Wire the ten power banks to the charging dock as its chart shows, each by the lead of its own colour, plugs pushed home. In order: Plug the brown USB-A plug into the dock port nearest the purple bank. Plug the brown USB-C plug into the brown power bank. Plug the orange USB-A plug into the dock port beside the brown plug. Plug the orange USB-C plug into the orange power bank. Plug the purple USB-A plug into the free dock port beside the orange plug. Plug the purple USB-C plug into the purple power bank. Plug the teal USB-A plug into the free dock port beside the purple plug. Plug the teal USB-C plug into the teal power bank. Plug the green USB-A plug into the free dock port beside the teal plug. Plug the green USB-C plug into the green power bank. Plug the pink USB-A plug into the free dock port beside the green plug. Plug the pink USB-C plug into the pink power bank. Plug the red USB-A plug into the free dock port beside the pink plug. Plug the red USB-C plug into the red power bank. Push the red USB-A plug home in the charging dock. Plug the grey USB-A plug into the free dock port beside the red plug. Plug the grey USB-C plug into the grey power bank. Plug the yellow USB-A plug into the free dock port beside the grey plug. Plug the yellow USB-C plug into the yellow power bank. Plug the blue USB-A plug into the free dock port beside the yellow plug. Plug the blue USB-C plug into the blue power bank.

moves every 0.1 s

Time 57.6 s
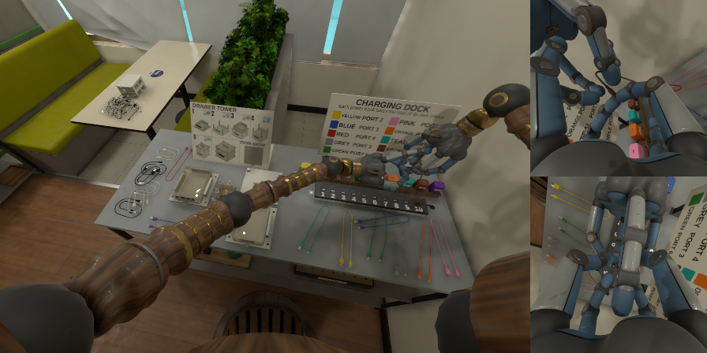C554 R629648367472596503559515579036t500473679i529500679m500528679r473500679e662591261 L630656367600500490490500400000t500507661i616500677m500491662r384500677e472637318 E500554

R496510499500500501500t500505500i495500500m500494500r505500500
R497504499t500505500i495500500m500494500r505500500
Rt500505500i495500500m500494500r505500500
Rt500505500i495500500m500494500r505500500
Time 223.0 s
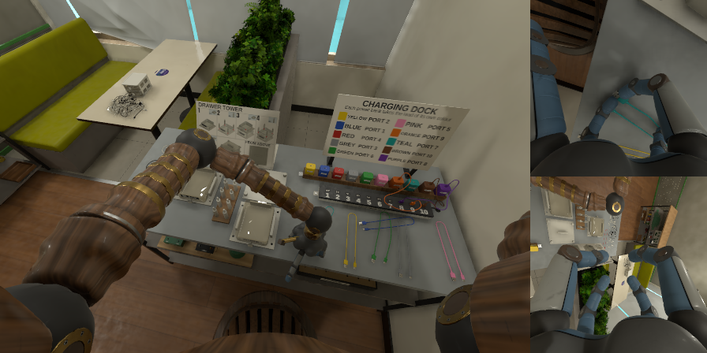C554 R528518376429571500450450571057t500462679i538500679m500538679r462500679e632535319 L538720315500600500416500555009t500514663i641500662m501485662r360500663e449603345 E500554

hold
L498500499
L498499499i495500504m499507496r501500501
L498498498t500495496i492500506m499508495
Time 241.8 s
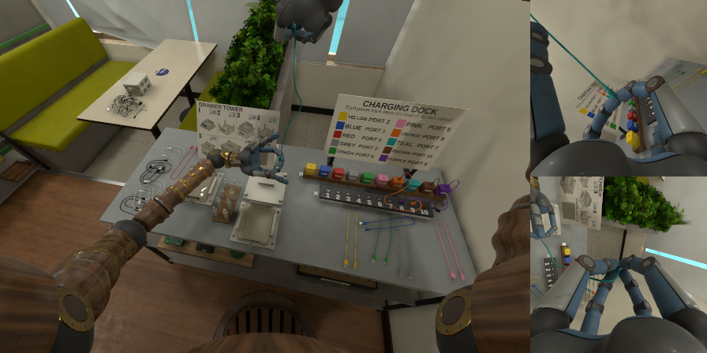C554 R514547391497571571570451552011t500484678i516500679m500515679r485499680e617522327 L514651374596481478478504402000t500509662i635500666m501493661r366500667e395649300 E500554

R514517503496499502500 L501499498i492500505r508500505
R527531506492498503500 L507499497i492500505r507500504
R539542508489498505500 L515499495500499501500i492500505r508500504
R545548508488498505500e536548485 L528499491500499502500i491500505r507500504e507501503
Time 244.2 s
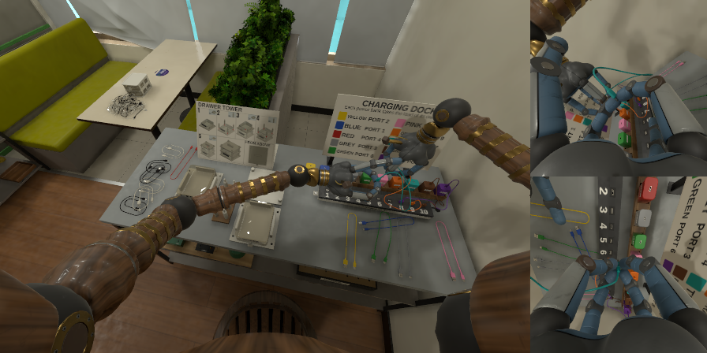C554 R625666375491600505580504560011t500484678i516500679m500515679r485499680e659594271 L596650351599500489489500401000t500509662i615500677m500493661r384500677e429645318 E500554

R541540477497505495500e501512482
R532539481498504496500
R521536487498502497500
R509534494 L499499499
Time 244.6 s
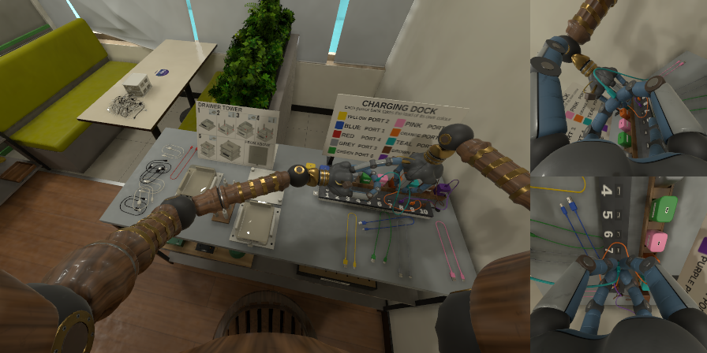C554 R640684367496600501583503556011t500484678i516500679m500515679r485499680e659601264 L596650351599500490490500401000t500509662i615500677m500493661r384500677e429645319 E500554

R501530498e494514503
R498522499e495510504
R499513499e496507503
R498506499e498503502
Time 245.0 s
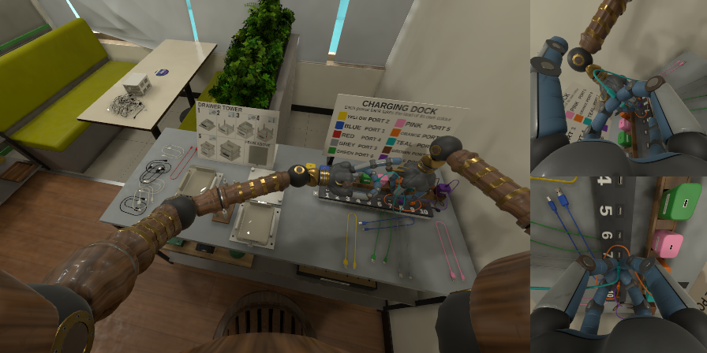C554 R641695367497600500583502556011t500484678i516500679m500515679r485499680e657606264 L596650351599500490490500401000t500509662i615500677m500493661r384500677e429645318 E500554

hold
R499498499
hold
hold
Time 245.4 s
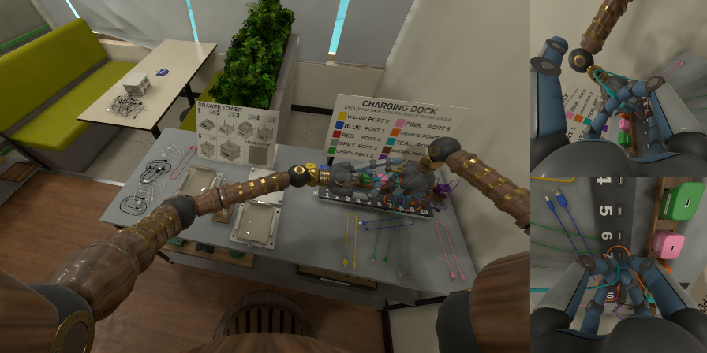C554 R641695367497600501583502556011t500484678i516500679m500515679r485499680e657605264 L596650351599500490490500401000t500509662i615500677m500493661r384500677e429645319 E500554

hold
hold
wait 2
Ri493498497m499496499r508500496 L498499499m501516487
R498498499
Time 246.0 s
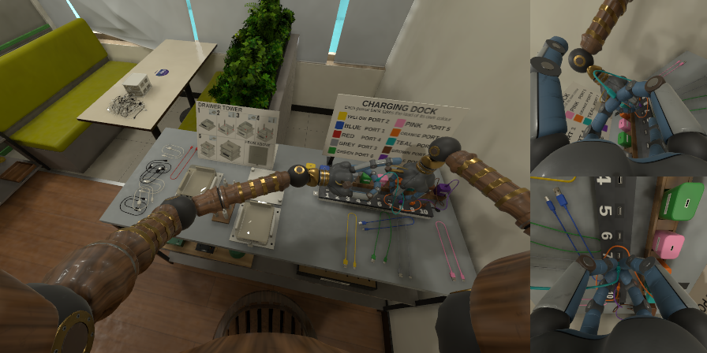C554 R641695367497600501583502556011t500484678i516500679m500515679r485499680e657605264 L596650351599500490490500401000t500509662i615500677m500493661r384500677e429645318 E500554

hold
hold
hold
R500507500500500503500t500508496i489497494m499492495r512500493
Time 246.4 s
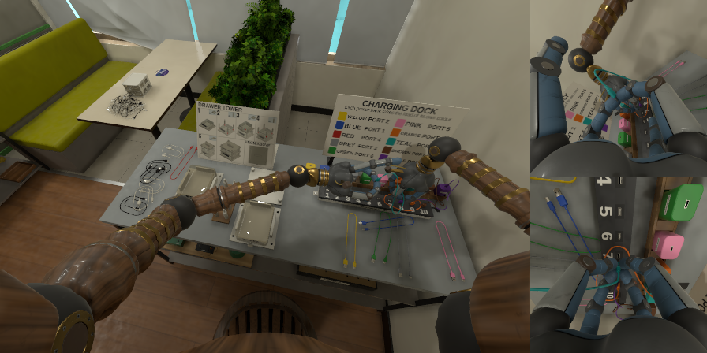C554 R640695367497600501583502556011t500484678i516500680m500515680r485499680e657605264 L596650351599500490490500401000t500509662i615500677m501493661r384500677e429645318 E500554

R501514501500500507500t500510494i484497491m499487492r517500491
R501516501498500508500t500511494m499487492
R501513500496500507500r516500491
R500509500497500504500
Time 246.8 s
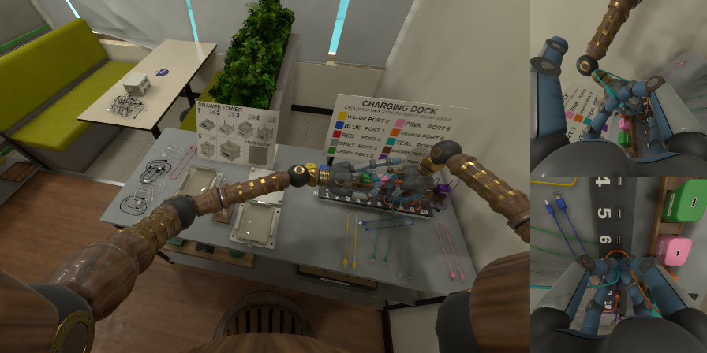C554 R641702367486599497582513555010t500484678i515499679m500514679r486499679e655610267 L596650351599500490490500401000t500509662i615500677m501493661r384500677e429645319 E500554

R500505499m498488493
R500501499
R502500500
R502500500501500499500
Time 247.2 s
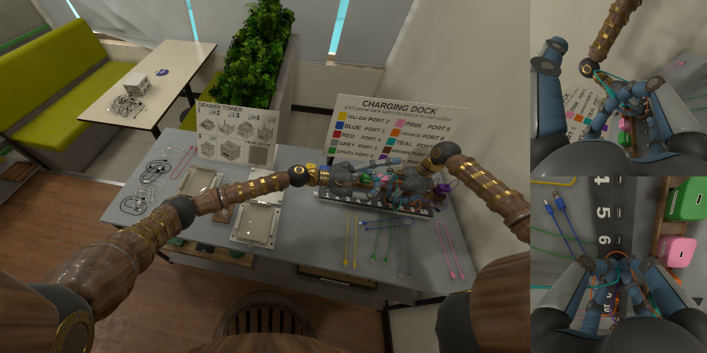C554 R641703368485599496582514555010t500484678i515499679m500513679r486499679e654611268 L596650351599500490490500401000t500509662i615500677m501493661r384500677e429645318 E500554

R501500500502500498500 L499499499
R499500498504501496500
R497499497505501494500
R496500496505500494500e502500491
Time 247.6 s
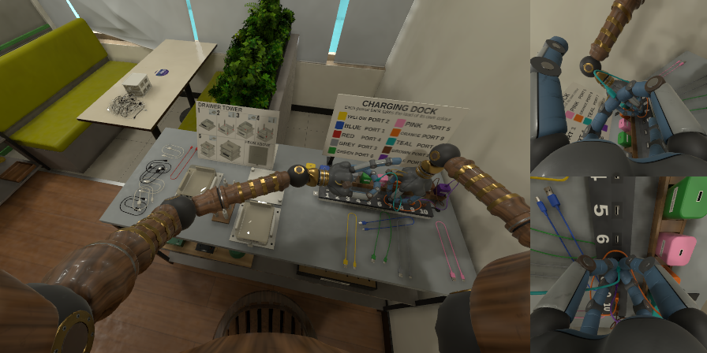C554 R641704368490600501583507555010t500484678i515499679m500513679r486499679e655611264 L596650351599500490490500401000t500509662i615500677m501493661r384500677e429645318 E500554

R495501495505500494500e502499493 Lt500489491m499516487
R495501496504500495500e501501494
R496502497503500497500
hold
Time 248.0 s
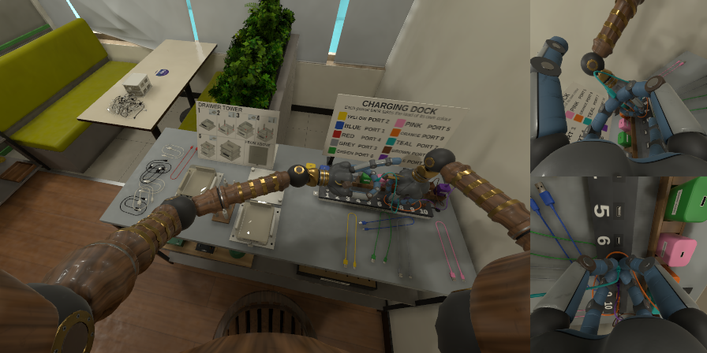C554 R641704367497600507583499556009t500484678i515499679m500513679r486499679e656611260 L596650351599500490490500401000t500509662i615500677m500493661r384500677e429645319 E500554

R497501498
R497501498500500500500
hold
R498501499t500512493i481496489m497487492r517501490
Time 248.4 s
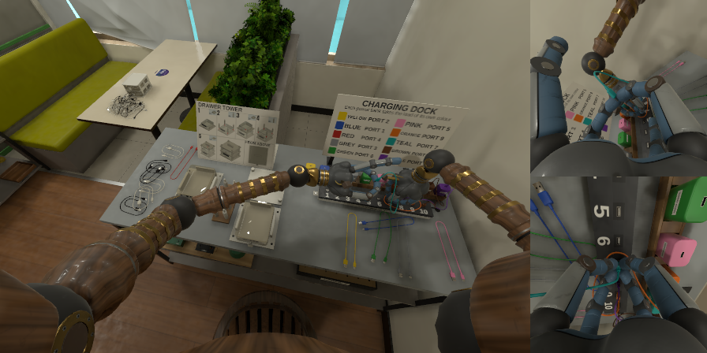C554 R640704367498600508583497555009t500484678i515499679m500513678r486499679e656611260 L596650351599500490490500401000t500509662i615500677m500493661r384500677e429645319 E500554

R499501499498500501500t500513492i480496487m497485491r519501488
R499502500497500501500
R499504500
R498507499i480496488
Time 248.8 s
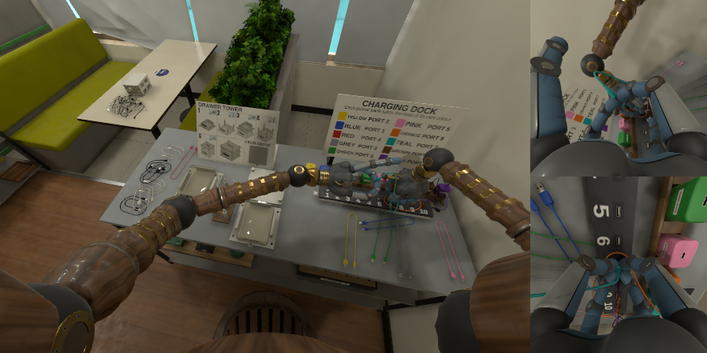C554 R641705367497600505583499555009t500485678i515500679m500513678r487499679e655611262 L596650351599500490490500401000t500509662i615500677m500493661r384500677e429645319 E500554

R498508498r519502489
R499510498
R499510499
R498508499
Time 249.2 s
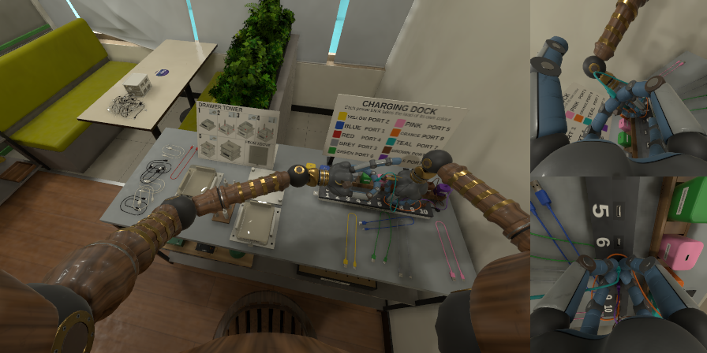C554 R641707367497600505583499555009t500485678i515500679m500513678r487499679e655612262 L596650351599500490490500401000t500509662i615500677m500493661r384500677e429645319 E500554

R498506499t500511494i480500488m500482489r519501488
R498504499
R498500499
R498496499
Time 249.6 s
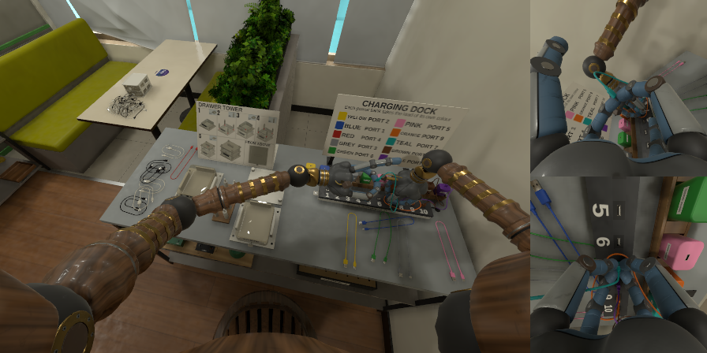C554 R641707367497600505583499555008t500485678i514501678m501513678r487499678e655612262 L596650351599500490490500401000t500509662i615500677m500493661r384500677e429645319 E500554

R498495499
hold
hold
Rt500508495i484499490m499486491r515501491
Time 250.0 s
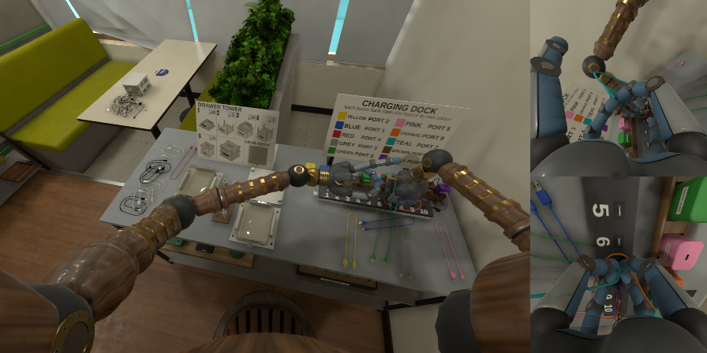C554 R640706367497600505583500555009t500485678i514501678m501513678r487499678e655612261 L595650351599500490490500401000t500509662i615500677m500493661r384500677e428645318 E500554

Rt500496498i500499496m499501496r499501496
Rt500482501i517498500m499518500r482501500
Rt500485501i523498501m499524502r476501501
Rt500482502i524499502m499524503r476501502
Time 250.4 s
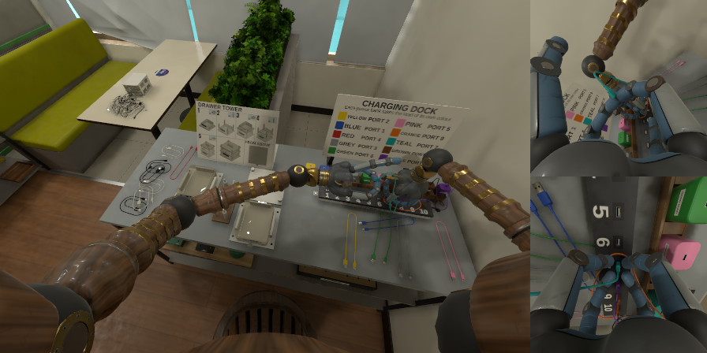C554 R640706367497600505583499555035t500471678i526500677m501525677r475499677e655612262 L596650351599500490490500401000t500509662i615500677m500493661r384500677e428645318 E500554

Ri513500502m499513502r487501502
Rt500494500i504500500
Rm500501500
Ri499500500
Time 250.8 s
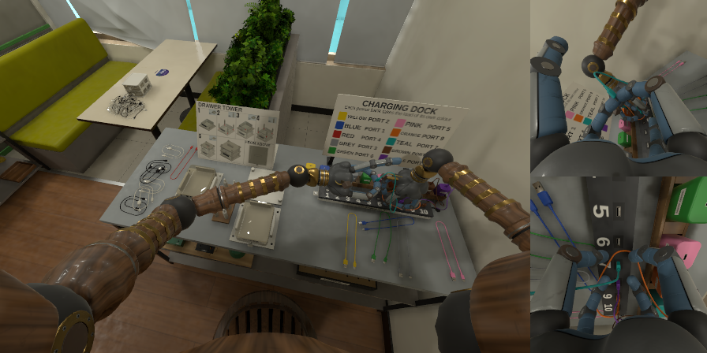C554 R640706367497600505583500555057t500462679i538500678m500538679r462500679e655612262 L596650351599500490490500401000t500509662i615500677m500493661r384500677e429645318 E500554

R499497499r501500500
R499493498
R499488498
R499481499e504489504
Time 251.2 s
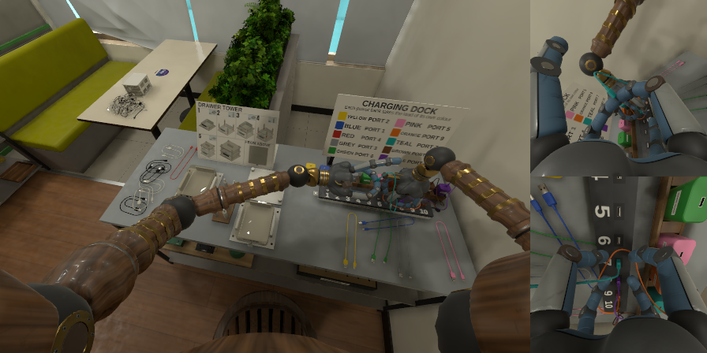C554 R640702367497600505583500555057t500462679i537500679m500538679r462500679e655611261 L596650351599500490490500401000t500509662i615500677m500493661r384500677e429645319 E500554

R499472499e506484504
R499462499e507483502
R501454499e508480503
R502446499e509475503 L499500502
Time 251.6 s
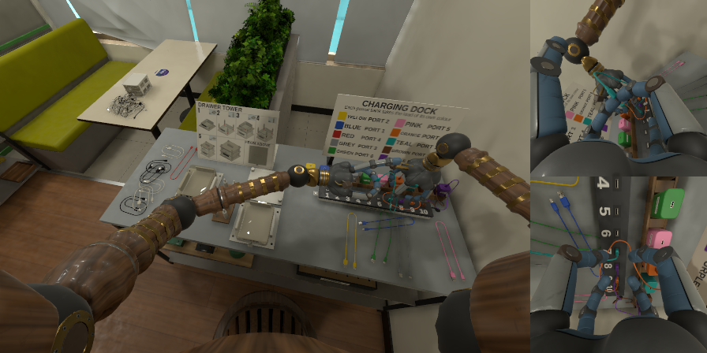C554 R641688367497600505583499555057t500462679i537500679m500538679r462500679e659603260 L596650351599500490490500401000t500509662i615500677m500493661r384500677e429645318 E500554

R503440498e509472504 L500501507
R504437498e509469503 L502503513
R505436499e508468504 L503505519
R505436499e507467505 L504506521
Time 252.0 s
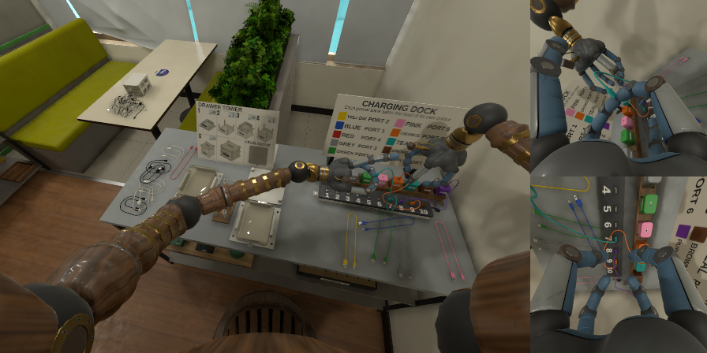C554 R643661367498600506583499555057t500462679i537500679m500538679r462500679e663590259 L597652357599500489489500401000t500509662i615500677m500493661r384500677e433645319 E500554

R505436499e506466505 L504506523
R502443498499502503500 L503506523
R496455497498504506500 L503506522
R485473496498506511500 L503505518
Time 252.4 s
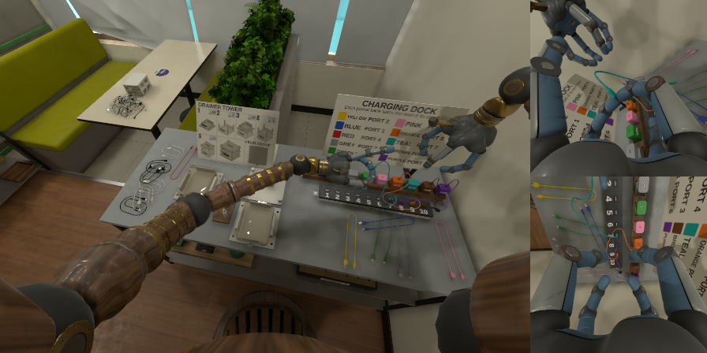C554 R643636366492600505585505552057t500462679i537500679m500538679r462500679e665578260 L599656368599500489489500401000t500509662i615500677m500493661r384500677e440643320 E500554

R472490496499508516500e498514500 L502503512
R459495497500503517500e497518501 L500501506
R450487501503494512500e496514509 L499500501
R446476504505485506500e496503518
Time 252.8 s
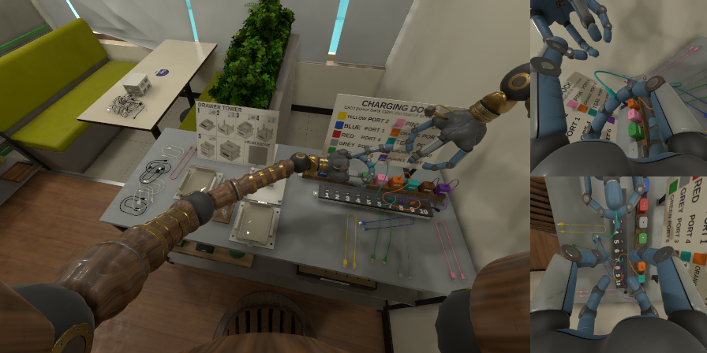C554 R623631366473596506582520554057t500462679i537500679m500538679r462500679e664583260 L600657371599500489489500401000t500509662i615500677m500493661r384500677e442642321 E500554

R447469506506479500500e496490527
R453474507506478497500e495487530
R462488507505481496500
R473508505503487498500
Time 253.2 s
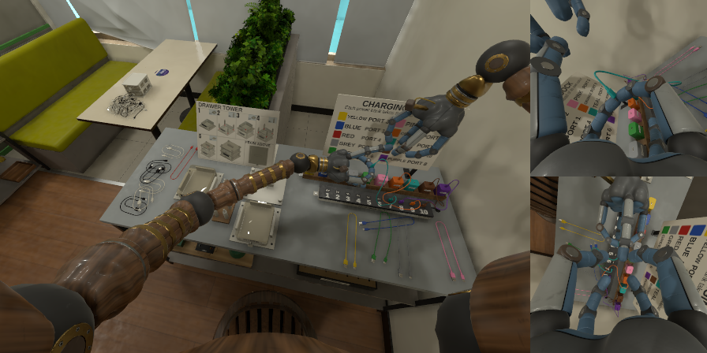C554 R606623369476597506563511577057t500462679i537500679m500538679r462500679e663579270 L600657371599500490490500401000t500509662i615500677m500493661r384500677e443642321 E500554

R482527502501494499500
R488532501
R492524500e497514502
R494513499e498507502
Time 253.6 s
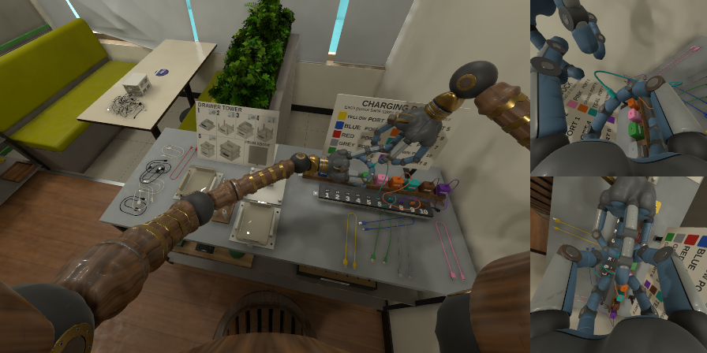C554 R601635370476597505560511579057t500462679i537500679m500538679r462500679e661585273 L600657371599500490490500401000t500509662i615500677m500493661r384500677e443642321 E500554

R496504498e499503501
R498500498
hold
hold
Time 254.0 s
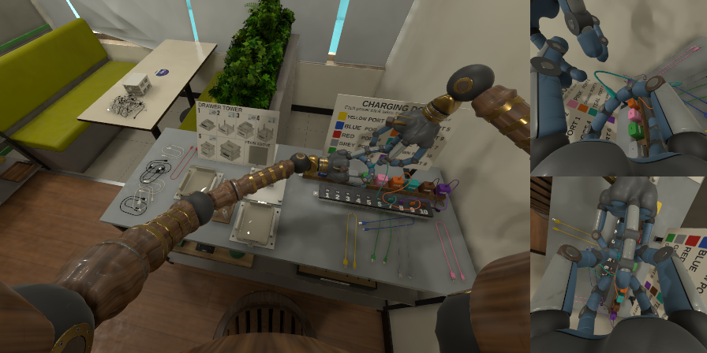C554 R601636370476597505560511579057t500462679i537500679m500538679r462500679e661586273 L600657371599500490490500401000t500509662i615500677m500493661r384500677e443642321 E500554

hold
R498503499t500504500i495500500m500495500r505500500
R496508499
R494513500501500499500t500504500i495500500m500495500r506500500
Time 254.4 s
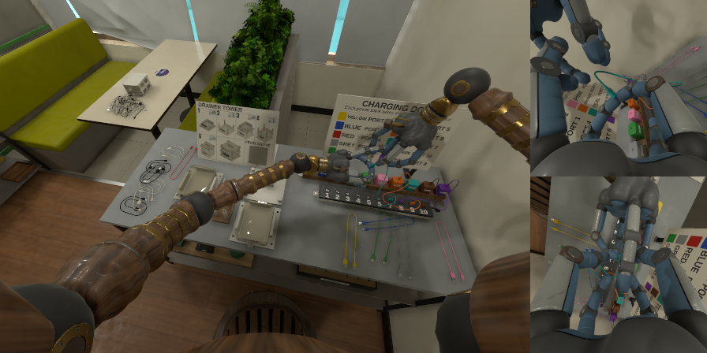C554 R600639370476597506561511579050t500465679i534500679m500534679r466500679e661587273 L600657371599500490490500401000t500509662i615500677m500493661r384500677e443642321 E500554

R494517500t500504500i495500500m500495500r506500500
R493519500t500504500i495500500m500495500r506500500
R493518500501500499500t500504501i495500500m500495500r506500500
R494514499t500504501i495500500m500495500r506500500e498505503
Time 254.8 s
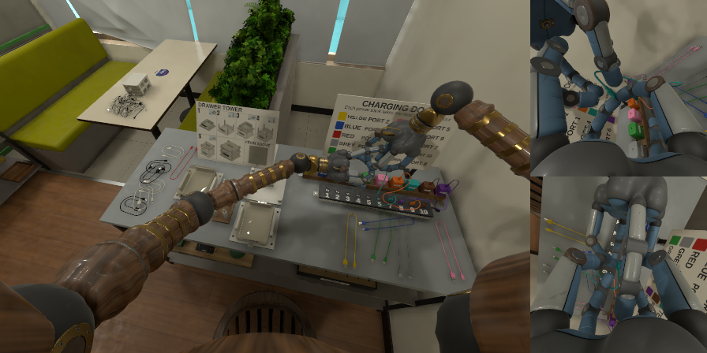C554 R598647371477597506560509579040t500470679i528500679m500529679r473500679e659592273 L600657371599500490490500401000t500509662i615500677m500493661r384500677e443642321 E500554

R496509499t500505500i495500500m500495500r506500500
R498504499t500506500i495500500m500495500r506500500
Rt500506500i494500500m500495500r506500500
Rt500505500i494500500m500494500r506500500
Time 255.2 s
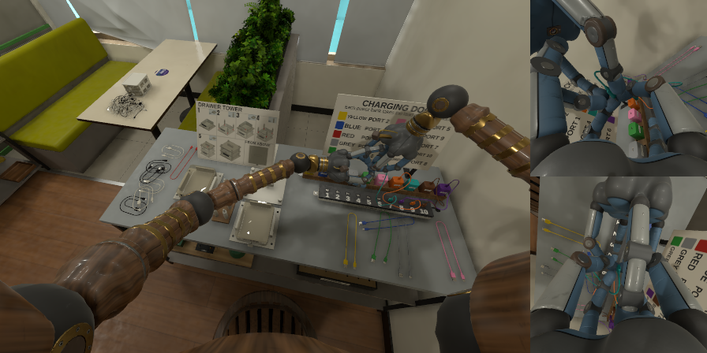C554 R597649371477597507561509579027t500477679i522500679m500523679r480500680e659593273 L600656371599500490490500401000t500509662i615500677m500493661r384500677e443642321 E500554

Rt500506500i494500500m500494500r507500500
Rt500506499i494500499m500494499r507500499
Rt500506500i494500500m500494500r507500499
Rt500506500i494500500m500494500r508500499
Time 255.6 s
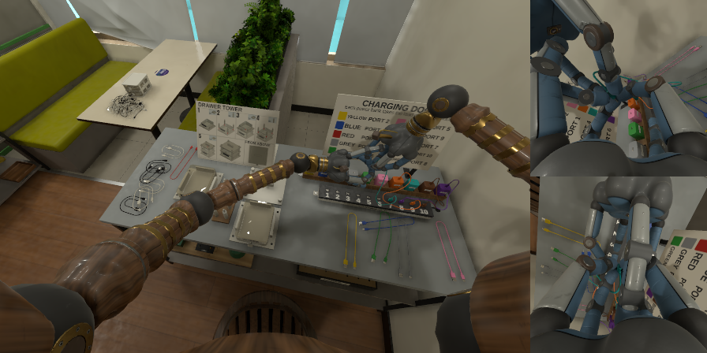C554 R597649371477597507561509579013t500484679i516500679m500517679r486500680e659593273 L600656371599500490490500401000t500508661i615500677m500493661r384500677e443642321 E500554

Rt500505500i495500500m500495500r505500499
Rt500506499i499500499m500494499r501500498
Rt500506499m500494499r501500498
Rt500505500m500499500 Lm500515487
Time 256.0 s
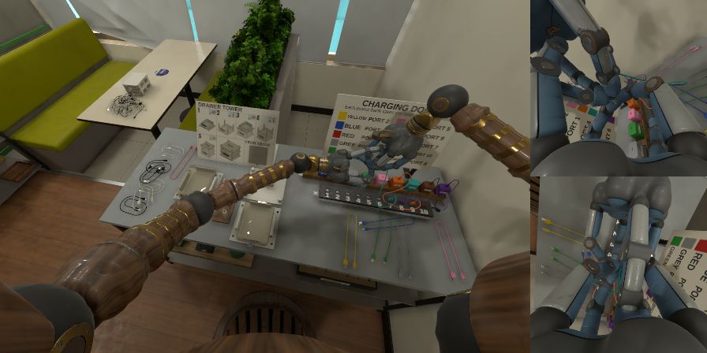C554 R597649371477597507561509579004t500489679i515501680m500512680r486500680e659593273 L600656371599500490490500401000t500506660i615500677m500496660r384500677e443642321 E500554

Rt500502498i493499497m500496497r507500497 Lt500494496m500510492r501500500
Rt500504497i489499496m500492496r511500496 Lt500497499i499500501m500505496r502500500
Lt500496497m500507494r501500500
Lt500498498m500506495
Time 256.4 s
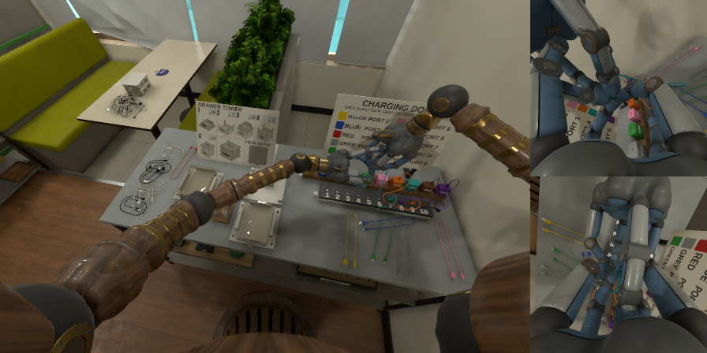C554 R597649371477597507561509579003t500489679i514500680m500511679r488500680e659593273 L600656371599500490490500401000t500506661i615500678m500495661r386500677e443642321 E500554

Rm500493496 Lt500496497i500500499m500508494
Lt500496498m500507495
Rt500508496i487500493m500489494r513500493 Lt500498498i504500498m500505496r497500499
Rt500511494i482500490m500485491r518500490 Lt500508500i516500492m500494499r485500493
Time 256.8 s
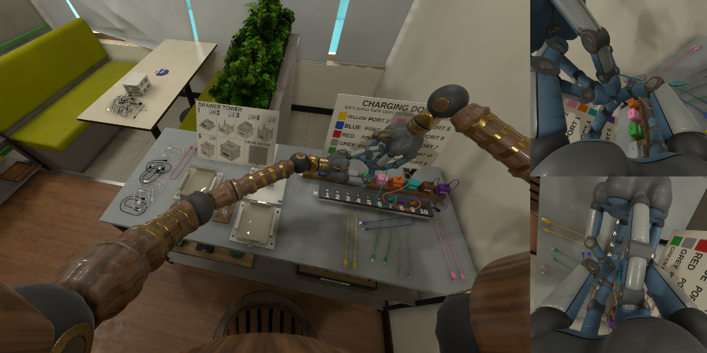C554 R597649371477597507561509579002t500489679i514500680m500511679r488500680e659593273 L600656371599500490490500401000t500508662i615500677m500493662r385500677e443642321 E500554

Rm500484491 Lt500516501i520500490m500481502r473500484
Rr518501490 Lt500520501i522500486m500479502r477500485
Rt500509495i484500491m500487492r516501491 Lt500517502i513500491m500482502r483500487
Rt500510494i483500490m500485491r517501490 Lt500509501i513500491
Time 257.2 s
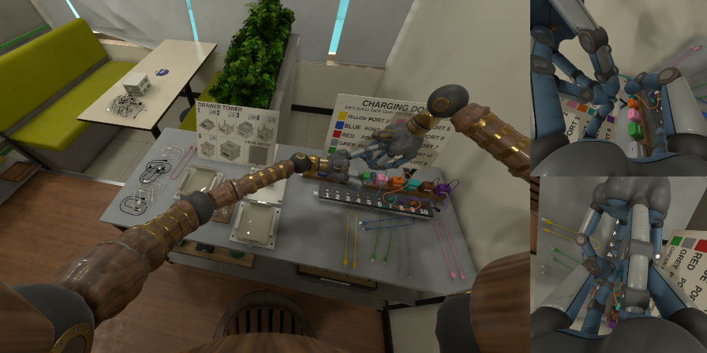C554 R597649371477597507561509579001t500490679i514500680m500511679r488500680e659593273 L600657371599500490490500401033t500527663i631500669m500475663r359500662e443642321 E500554

Ri482500490r518500489 Lt500503501i514500489
Rt500511494 Li515500488
L497500500t500499500i516500487
L493504500i519500484
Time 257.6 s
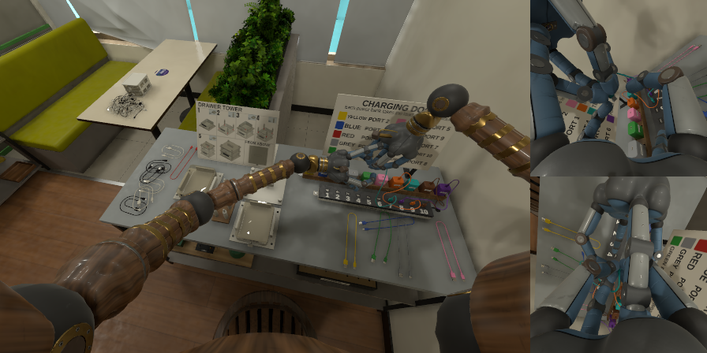C554 R597648371478597507561509579001t500490679i514500680m500511679r488499680e659592273 L600658371599501489489500401040t500530663i636500665m500471663r354500658e443642321 E500554

L488508500i520500482
L482510501i519500482
R500500498 L475510501e488504495
R503499498500500500500t500508496i486500493m500489494r514501493 L466507502i506500494e479504496
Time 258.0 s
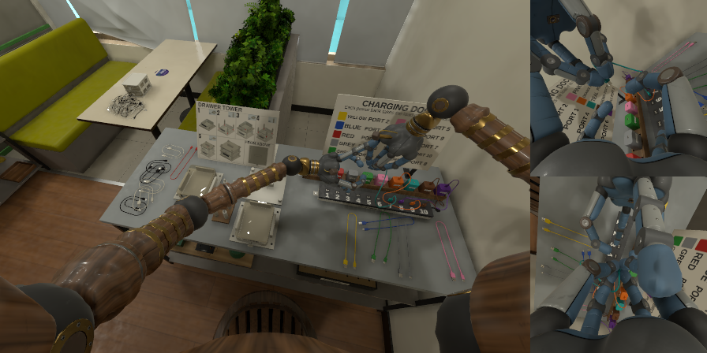C554 R598649371477597507561509579001t500490679i514500680m500511679r488499680e659593273 L591662372599500490490500401039t500530663i655500648m500471663r354500658e438645318 E500554

R511500497 L473505500i494500506
R521501495501499501500 L492505497i491500509
R535504491502497502500i485500492m500488493r514500492 L520505492i492500508
R549509487502495503500e505506471 L545506489
